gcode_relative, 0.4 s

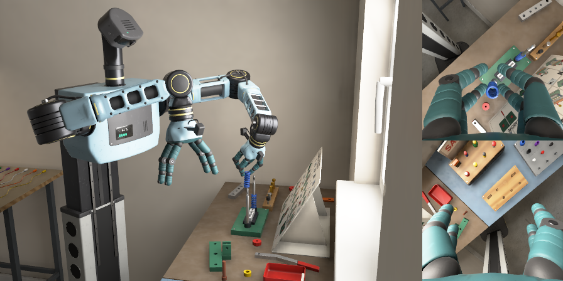R 513 -198 1192, 16 -6 -98, -34 -94 0, 112, tips 19 -66 131, 19 66 131, -19 66 131, -19 -66 131. L 340 328 1025, -49 20 -85, 39 92 -1, 13, tips 19 15 131, 19 -14 131, -19 -16 131, -19 16 131. Base. Camera 1229 -1064 1581, -58 77 -26, 81 59 -2

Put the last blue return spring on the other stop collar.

T2 G91 G1 X-0.4 Y2.6 Z-4.1 A0.4 B-0.1 C0.1 S12.8
T2 M100 (middle) 0.0 1.0 0.0
T2 M100 (ring) 0.0 -1.1 -0.1
